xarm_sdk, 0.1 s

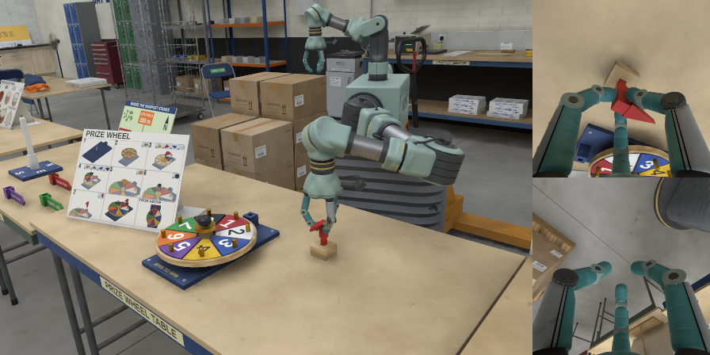R 383 -487 1130, 0 0 -100, 15 99 0, 30, tips 0 -23 147, 20 12 147, -20 12 147. L 56 564 882, 0 0 -100, -64 77 0, 15, tips 0 16 144, 13 -7 143, -14 -9 144. Base. Camera -232 1548 1404, 38 -86 -35, -92 -38 -6
right.set_servo_cartesian([382.9, -487.4, 1130.1, 179.8, -0.2, 171.2])
right.set_gripper_position(181)
right.move_thumb(0.0, -23.0, 146.8)
right.move_index(20.1, 11.6, 146.8)
right.move_middle(-20.2, 11.6, 146.8)
left.set_servo_cartesian([55.7, 563.8, 881.7, 179.9, 0.3, -140.6])
left.set_gripper_position(91)
left.move_thumb(0.0, 15.8, 144.3)
left.move_index(13.0, -7.3, 143.4)
left.move_middle(-13.6, -8.6, 144.3)
base.move(0.0, 0.0, 0.0)

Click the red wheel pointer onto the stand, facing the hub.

right.set_servo_cartesian([383.2, -487.4, 1129.9, 179.7, -0.2, 171.2])
right.set_gripper_position(183)
right.move_thumb(0.0, -22.7, 146.7)
right.move_index(20.1, 11.1, 147.0)
right.move_middle(-20.1, 11.1, 147.0)
left.set_servo_cartesian([58.6, 562.7, 902.9, 179.9, 0.2, -140.7])
left.set_gripper_position(0)
left.move_thumb(0.0, 0.1, 135.9)
left.move_index(-4.5, 2.6, 133.0)
left.move_middle(6.6, 5.2, 130.2)
